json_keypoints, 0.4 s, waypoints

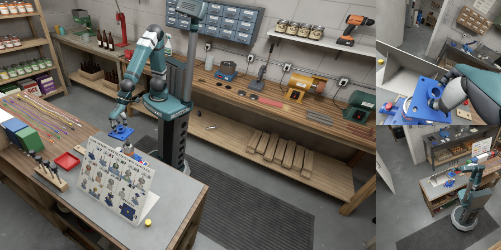R 471 194 291, -1 26 -96, 100 4 0, 20, tips 15 23 124, 14 70 125, 7 45 63. Base. Camera 857 1003 1008, -60 -52 -61, -70 70 9
{"arm": {"points": [472.8, 162.2, 406.7, 451.3, 193.0, 290.9, 491.3, 194.7, 290.9], "thumb": [14.7, 22.7, 124.1], "index": [14.3, 70.4, 125.2], "middle": [6.7, 44.9, 62.5]}, "base": [0.0, 0.0, 0.000]}

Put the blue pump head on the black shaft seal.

{"arm": {"points": [458.5, 192.9, 391.1, 442.4, 223.7, 275.5, 468.3, 226.6, 275.6], "thumb": [16.7, 44.5, 118.1], "index": [17.5, 48.8, 119.1], "middle": [6.6, 44.9, 62.5]}}
